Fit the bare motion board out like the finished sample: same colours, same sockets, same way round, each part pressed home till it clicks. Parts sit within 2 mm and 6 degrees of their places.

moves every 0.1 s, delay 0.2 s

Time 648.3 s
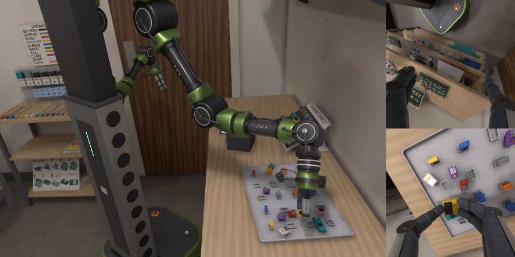C526 R568650405501600503529496596023t500480644i512520646m488520646e505593473 L444620640537588469494535593126t500575645i512426647m488426647e383608579

R488499580500479500500
R488500582500479500500
R488500582501479500500
R489500582501479500500
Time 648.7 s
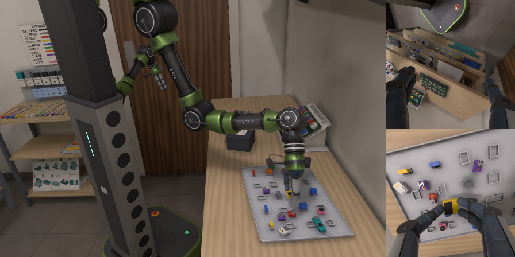C526 R566650428500600504508496600023t500480644i512520646m488520646e493602488 L444620640537588469494535593126t500575645i512426647m488426647e383608579

R489499581501478500500
R489499582501478500500
R488496582501478500500
R488491583501479500500
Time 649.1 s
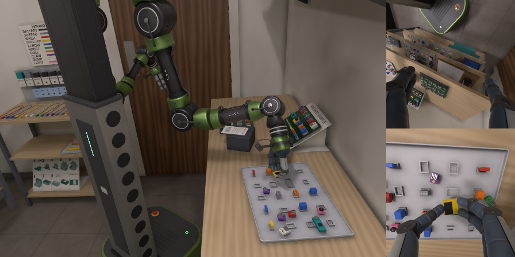C526 R562650457499600503483497598023t500480644i512520646m488520646e479607500 L444620640537588469494535593126t500575645i512426647m488426647e383608579

R489480582501479500500
R489470582502479500500
R489464582502478500500
R489464582502478501500
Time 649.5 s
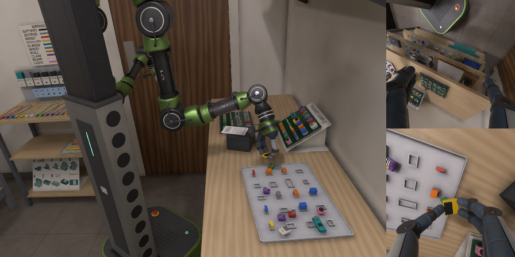C526 R559647486498600503458497591023t500480644i512520647m488520646e468608504 L444620640537588469494535593126t500575645i512426647m488426647e383608579

R490471583501478501500
R490480583501479501500
R490489583501479500500
R489495583502479500500
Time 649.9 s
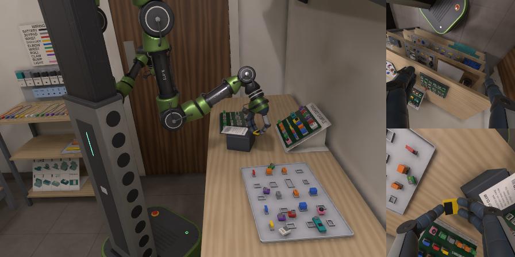C526 R556635514497600502436496576023t500480644i512520647m488520646e468608505 L444620640537588469494535593126t500575645i512426647m488426647e383608579

R489501583502478500500
R490507584501478501500
R490518584501478501500
R490527584501479501500
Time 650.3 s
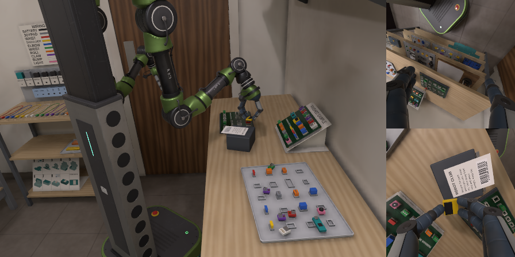C526 R552633543497600502418496557023t500480644i512520647m488520646e472608509 L444620640537588469494535593126t500575645i512426647m488426647e383608579

R489535583501479500500
R490535582502479500500
R490527577502480500500
R491517569502482500500
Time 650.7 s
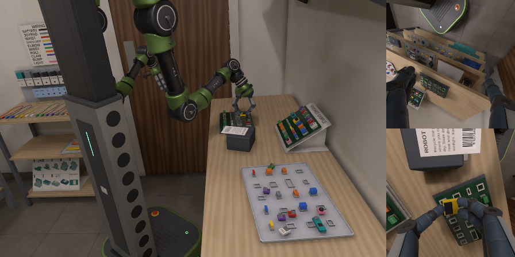C526 R549641572495600500406496534023t500480644i512520647m488520646e478606518 L444620640537588469494535593126t500575645i512426647m488426647e383608578

R493511553501486500500
R496511537501491500500
R498514521501495500500t500510497i500489496
R499515510
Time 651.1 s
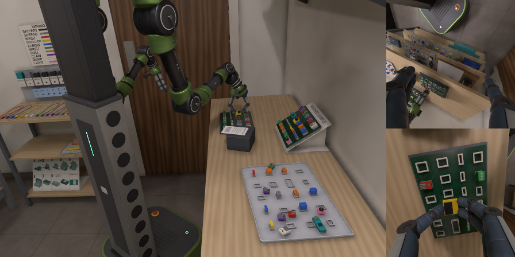C526 R546649597495600500401495513023t500480644i512520647m488520646e482603529 L444621640537588469494535593126t500575645i512426647m488426647e383608578

R500512502
hold
hold
hold
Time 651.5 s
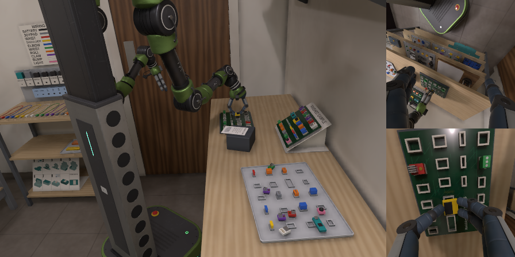C526 R546654602495600500400495508023t500480645i512520646m488520646e483602532 L444620640537588469494535593126t500575645i512426647m488426647e383608578

hold
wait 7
R501500499501500504500
R502500499502500507500
R502501499
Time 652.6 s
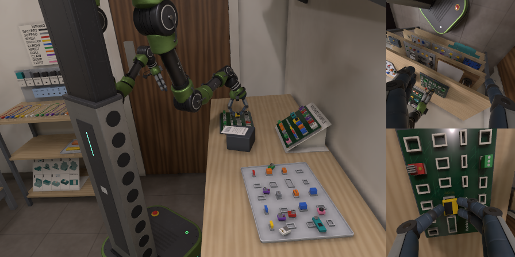C526 R546654602495600500400495508023t500480645i512520646m488520646e483602532 L444620640537588469494535593126t500575645i512426647m488426647e383608578

R501502500501500503500
R500504499
R500505499
R499507499
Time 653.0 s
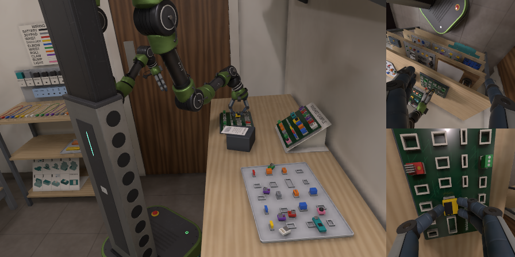C526 R547655602489599502401489508023t500480645i512520646m488520646e485602532 L444621640537588469494535593126t500575645i512426647m488426647e383608578

R499509499
R499510499
R500511499
R500510499
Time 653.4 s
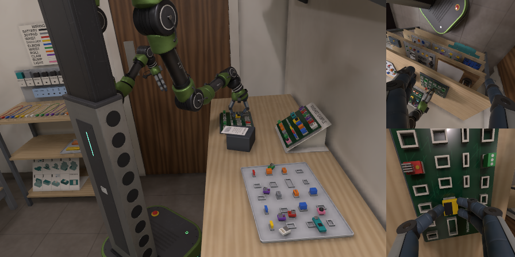C526 R547657602489599502401489508023t500480645i512520646m488520646e485602532 L444620640537588469494535593126t500575645i512426647m488426647e383608578

hold
R499503499
R499500499
R499499499
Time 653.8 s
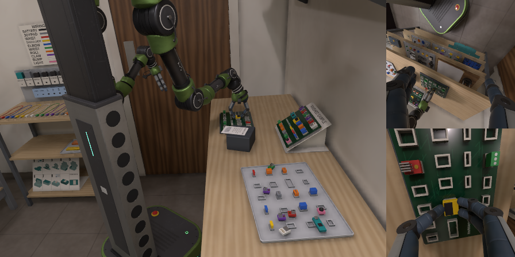C526 R547658602489599502401489508023t500481644i512520646m488520646e485602532 L444620640537588469494535593126t500575645i512426647m488426647e383608578

hold
hold
hold
Rt500505499i500494499m500494499
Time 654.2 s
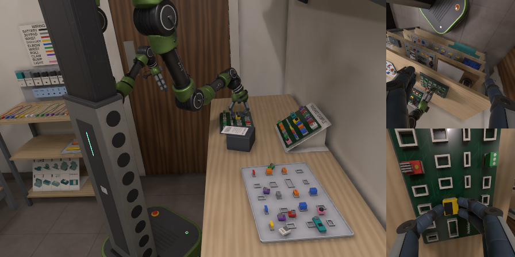C526 R547658602489599502401489508023t500480645i512520646m488520646e485602532 L444621640537588469494535593126t500575645i512426647m488426647e383608579

R499499499t500501500i500501500m500501500
R499498499t500499500i500502500m500502500
R499496499t500498500i500503500m500503500
R499488499t500497500i500504500m500504500
R499480498500501500500i500503500m500503500
R500476493500502500500t500497500
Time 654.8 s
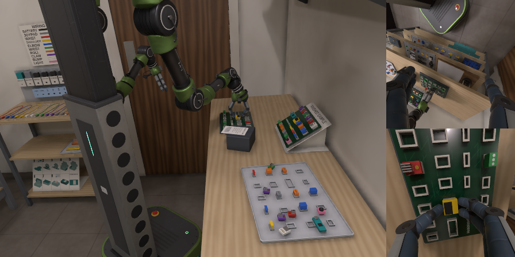C526 R547657602489599502401489508027t500478645i512522646m488522646e485602532 L444621640537588469494535593126t500575645i512426647m488426647e383608578

R501478486500505500500i500501500m500501500
R501485471500510500500t500497500i500501500m500501500
R502489455500516500500
R502485438499522500500
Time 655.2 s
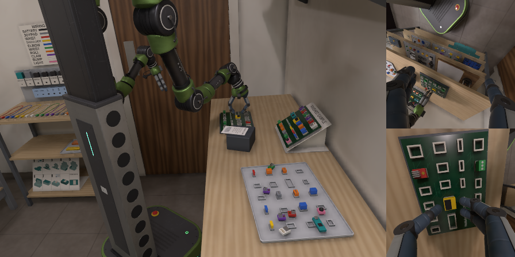C526 R547649599489599503401489512033t500475645i512525646m488525646e485602531 L444620640537588469494536593126t500575645i512426647m488426647e383608578

R503474427499527499500i500501500
R503466421499529499500
R503463419499530500500
R503469418499530500500
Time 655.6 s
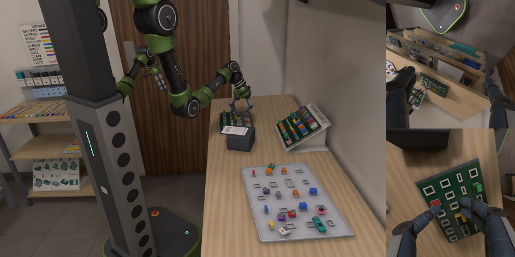C526 R548643578491599505408489538035t500473645i512526646m488525646e480605522 L444620640537588469494536593126t500575645i512426647m488426647e383608578

R503478418499530500500
R503488417499530499500
R503495417498530499500
R503499417498530498500
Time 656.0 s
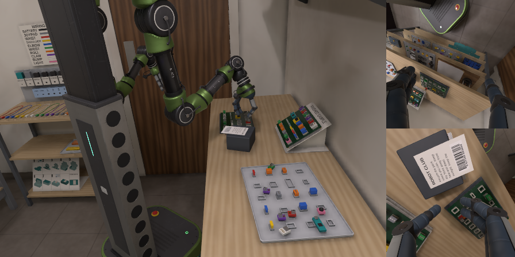C526 R549633550494599509427490568036t500473645i512526646m488525646e475607512 L444620640537588469494536593126t500575645i512426647m488426647e383608578

R503502418498530499500
R503507418498530499500
R503514418498530501500
R503525417498531501500
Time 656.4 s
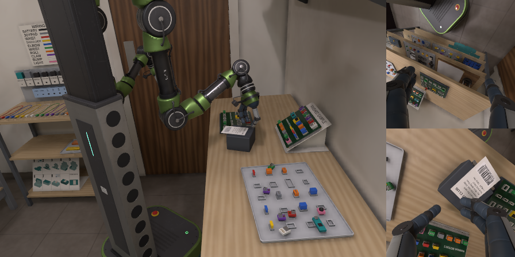C526 R549633522498600509456491589036t500473645i512526646m488525646e468608506 L444620640537588469494535593126t500575645i512426647m488426647e383608579

R504534417498531501500
R503538417498531501500
R503535417498531501500
R503525418498531501500
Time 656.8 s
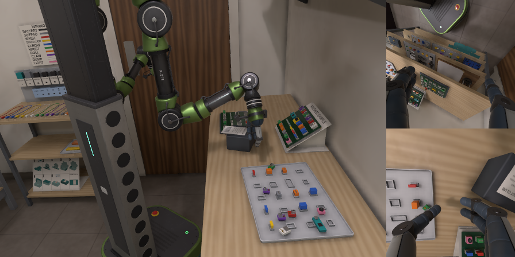C526 R550642493500600509491491599036t500473645i512526646m488525646e466608505 L444620640537588469494536593126t500575645i512426647m488426647e383608579

R504514418498531500500
R504506417498530500500
R503502417498530500500
R503500417498530501500
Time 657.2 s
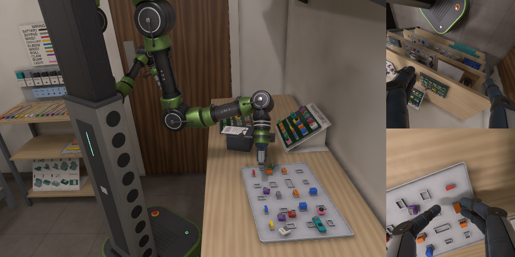C526 R551650465502600508528492596036t500473645i512526646m488525646e472608503 L444620640537588469494535593126t500575645i512426647m488426647e383608579

R503499417498530501500
R504499417498531501500
R503499417498530501500
R503499419498530501500
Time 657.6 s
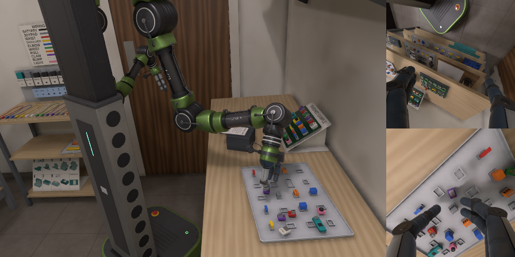C526 R552650437504600506560493579036t500473645i512526646m488525646e486605493 L444620640537588469494535593126t500575645i512426647m488426647e383608579

R502498424498528501500
R502498436499524501500
R501499450499518500500
R500503468499512500500
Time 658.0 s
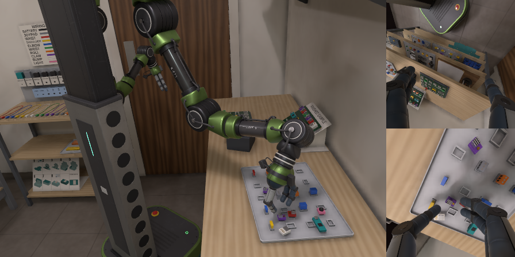C526 R553651409504600503584495553036t500473645i512526646m488525646e499597476 L444620640537588469494535593126t500575645i512426647m488426647e383608579

R499506482499507500500
R499506493
hold
hold
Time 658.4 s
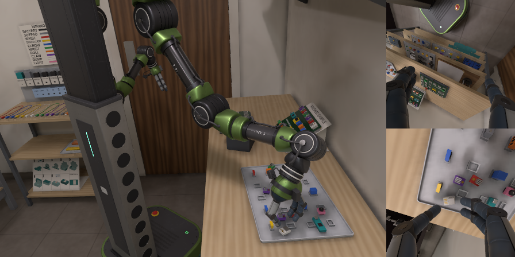C526 R553652398503600502591496541036t500473645i512526646m488525646e506589465 L444620640537588469494535593126t500575645i512426647m488426647e383608579

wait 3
R499499500
hold
hold
R499507500500499499500
R499515500
R499520500
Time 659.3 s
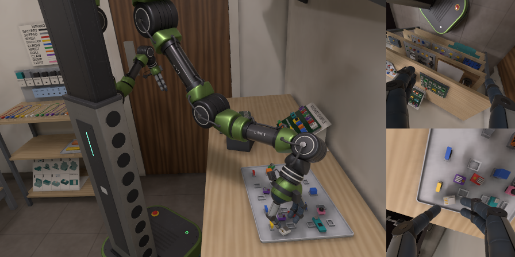C526 R553653398503600502591496541036t500473645i512526646m488525646e506589464 L444620640537588469494535593126t500575645i512426647m488426647e383608579

R499518500
R499513500
R498509500
hold
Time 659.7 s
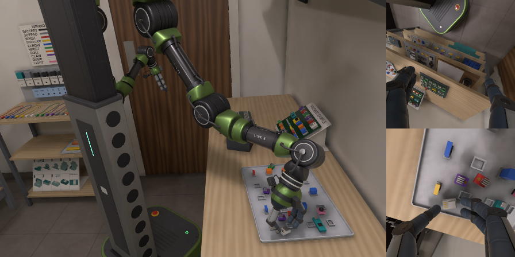C526 R554658398504600502591495541036t500473645i512526646m488525646e507588464 L444620640537588469494535593126t500575645i512426647m488426647e383608579

hold
hold
hold
hold
hold
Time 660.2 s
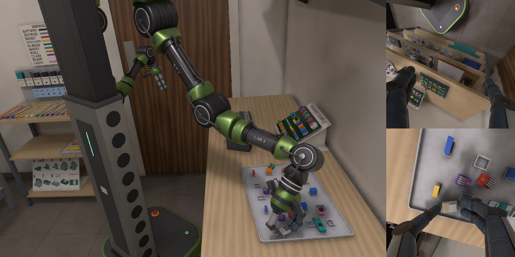C526 R553661398504600502591495541036t500473645i512526646m488525646e507588464 L444620640537588469494535593126t500575645i512426647m488426647e383608579

R498499501
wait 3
Rt500503500i500496500m500496500
Rt500504500
Rt500504500i500495500m500496500
Rt500504500i500501500m500496500
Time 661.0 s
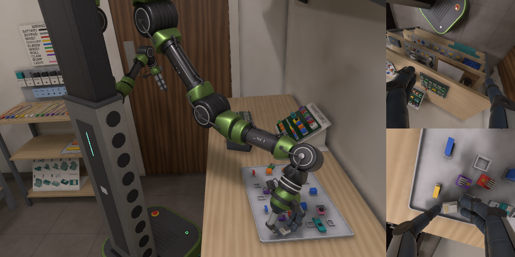C526 R553661398504600502591495541033t500474645i512525646m488524646e506588464 L444620640537588469494535593126t500575645i512426647m488426647e383608579

Rt500501500i500499500m500499500
Rt500505499i500496499m500496499
Rt500509497i500492498m500493498
Rt500510497i500491498m500492498
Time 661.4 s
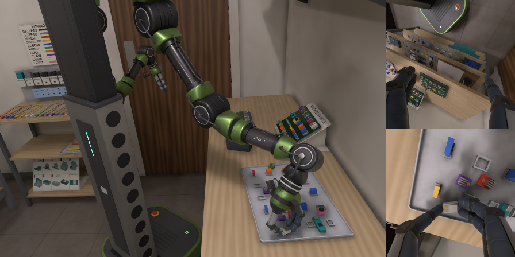C526 R553661398504600502591495541027t500478645i512523646m488521646e506588464 L444620640537588469494535593126t500575645i512426647m488426647e383608579

Rt500509497m500491498
hold
Rt500509497
hold
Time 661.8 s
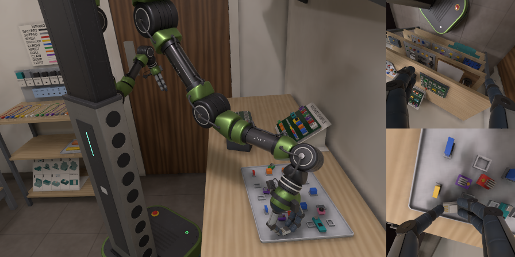C526 R553661398504600502591495541023t500480645i512520646m488520646e506588464 L444620640537588469494535593126t500575645i512426647m488426647e383608579

R499497500500499500500i500493498
R499483500
R499468502
R499466507500497500500
R499475515500494500500
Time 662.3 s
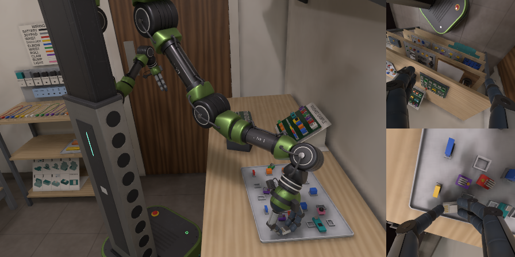C526 R553660398504600502591496542023t500480644i512520646m488520646e506589464 L444620640537588469494535593126t500575645i512426647m488426647e383608579

R499488531500487500500
R500495546500480500500
R499499563500473500500
R499499574500468500500
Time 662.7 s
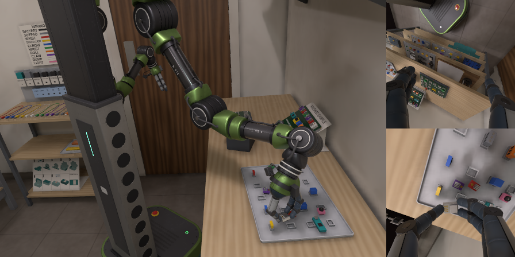C526 R553650402504600502588496548023t500480644i512520646m488520646e503592469 L444620640537588469494535593126t500575645i512426647m488426647e383608579

R499499581500465500500
R499499582500464500500
R498500582501464500500
R498500582501464500500
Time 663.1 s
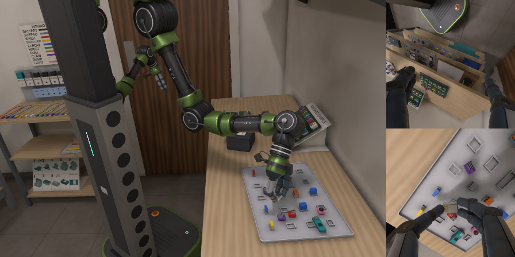C526 R554650427503600503565496576023t500480644i512520646m488520646e492602486 L444620640537588469494535593126t500575645i512426647m488426647e383608579

R499500583501464500500
R499499583501464500500
R499498583501464500500
R499495583501464500500
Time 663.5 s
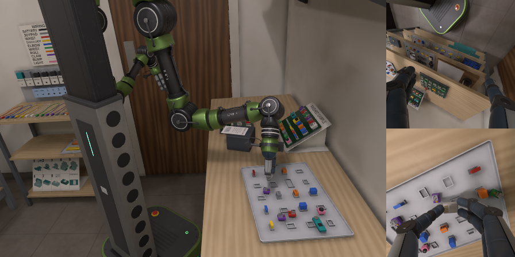C526 R554650456501600503527496596023t500480644i512520646m488520646e478607500 L444620640537588469494535593126t500575645i512426647m488426647e383608579

R500486583502464499500
R500475583502464500500
R500467583502464500500
R500465583501464500500
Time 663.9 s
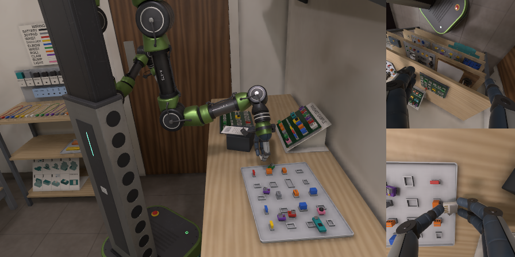C526 R555648485499600503483497599023t500480644i512520646m488520646e468608504 L444620640537588469494535593126t500575645i512426647m488426647e383608579

R500472583501464500500
R500481583502465500500
R500489584502464501500
R500495584502464501500
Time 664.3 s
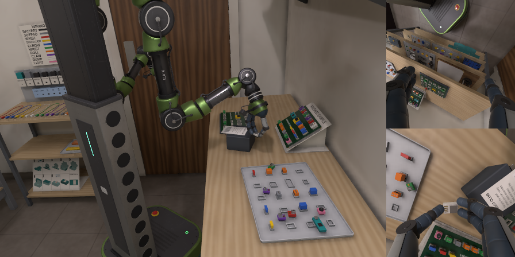C526 R555637513498600502443497582023t500480644i512520646m488520646e467608505 L444620640537588469494535593126t500575645i512426647m488426647e383608579

R501501584501464500500
R500508582501465500500
R500518577502467500500
R500529569502470501500
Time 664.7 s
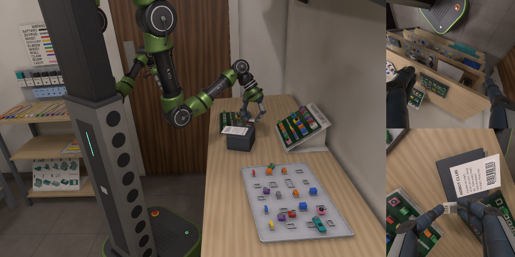C526 R556635542496600501414496551023t500480644i512520646m488520646e473608509 L444620640537588469494535593126t500575645i512426647m488426647e383608579

R500536554502477500500
R501538538501484500500
R500534521
R501527509501496500500
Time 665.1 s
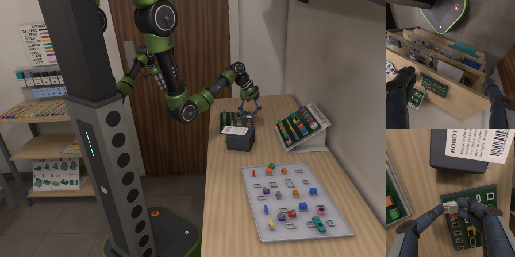C526 R556643567495600500401495516023t500480644i512520646m488520646e478607515 L444621640537588469494535593126t500575645i512426647m488426647e383608578

R500517502
R500508500t500508498i500492498m500491497
hold
hold
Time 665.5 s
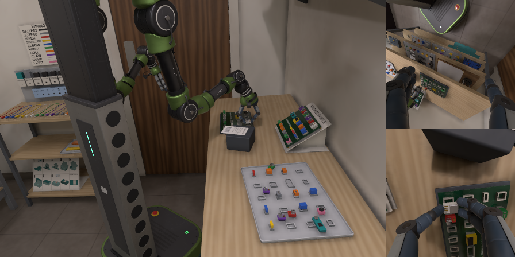C526 R556654572495600500400495508023t500480644i512520646m488520646e478607516 L444620640537588469494535593126t500575645i512426647m488426647e383608578

hold
hold
hold
R500499499
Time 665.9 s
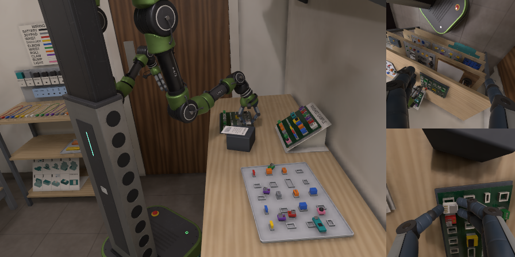C526 R556654572495600500400495508023t500479645i512519646m488519646e478607516 L444620640537588469494535593126t500575645i512426647m488426647e383608578

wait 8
R501502499500497501500
R501505498500495501500
R501507498500495501500
R500507498
R500508499
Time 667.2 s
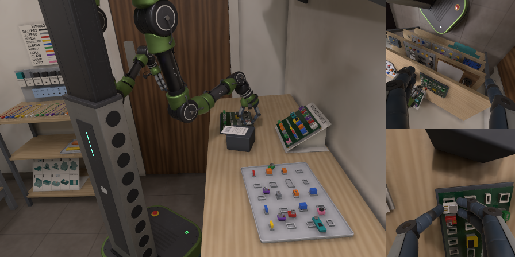C526 R557655572494600500400494505023t500479645i512519646m488519646e478607516 L444620640537588469494535593126t500575645i512426647m488426647e383608578

R500508500
R500509500
R499508499
R499508499
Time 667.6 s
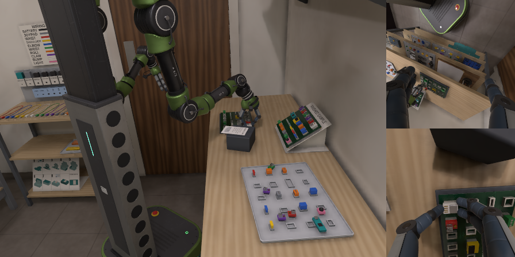C526 R557658572494600500400494503022t500480645i512519646m488519646e478607516 L444620640537588469494535593126t500575645i512426647m488426647e383608578

hold
R499504499
R499500499
hold
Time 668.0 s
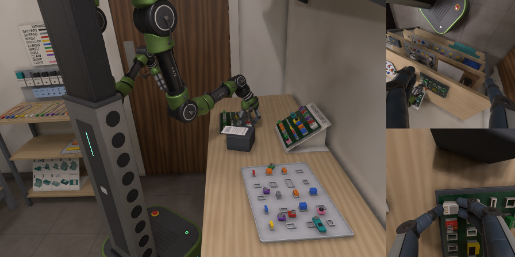C526 R557658572494600500400494503022t500480644i512519646m488519646e478607516 L444620640537588469494535593126t500575645i512426647m488426647e383608579

R499500499
hold
hold
R499500500t500504499i500497499m500495499
